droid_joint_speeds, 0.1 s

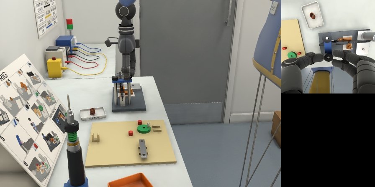R joints 116 30 -125 117 -61 11 -94, 672 -134 137, -1 1 -100, -6 -100 0, 22, tips 0 -23 158, 15 22 160, -15 21 160. Torso joints 686. Camera 622 989 520, 0 -93 -38, -100 0 -1

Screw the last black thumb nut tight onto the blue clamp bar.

[0.13, -0.13, -0.23, 0.00, 0.20, 0.04, -1.77, 0.85, 0.000, 0.000, 0.000, 0.000, 0.000, 0.000, 0.000, 0.000, 0.000, 0.017]
